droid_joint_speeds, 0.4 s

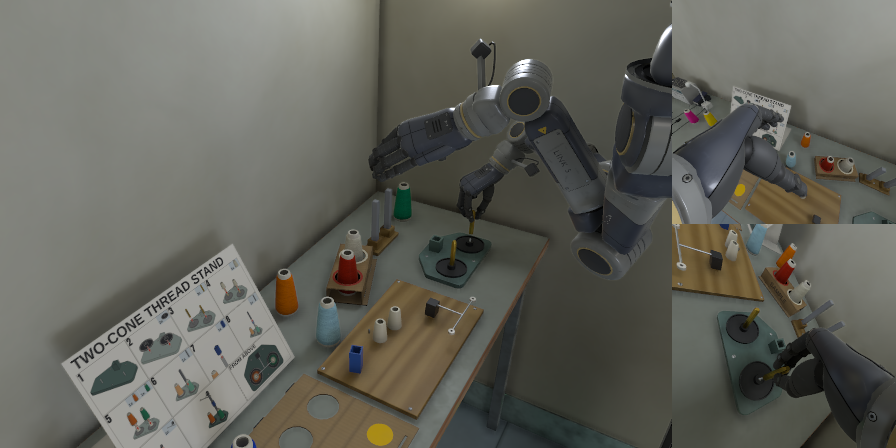R joints 32 20 4 63 38 -77 -88, 473 -339 97, 4 0 -100, 71 71 3, 3, tips 15 36 124, 24 54 126, 6 53 126, -10 43 56, -22 42 51. L joints -70 34 55 133 -36 -92 39, 452 118 452, 44 -41 -80, -73 -69 -4, 96, tips 15 12 123, 21 -106 124, 4 -106 125, -13 -107 122, -28 -104 102. Torso joints 781. Base. Camera 78 919 865, 47 -71 -53, -84 -54 -2

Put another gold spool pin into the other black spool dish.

[0.01, 0.01, 0.00, -0.03, 0.00, 0.01, -0.02, 1.00, 0.000, 0.000, 0.000, 0.000, 0.000, 0.000, 0.000, 0.000, 0.000, 0.000, 0.000, 0.000, 0.000, 0.000, 0.000, 0.00, 0.00, 0.00, 0.00, 0.00, 0.00, 0.00, 0.00, 0.000, 0.000, 0.000, 0.000, 0.000, 0.000, 0.000, 0.000, 0.000, 0.000, 0.000, 0.000, 0.000, 0.000, 0.000, 0.000, 0.000, 0.000, 0.000]
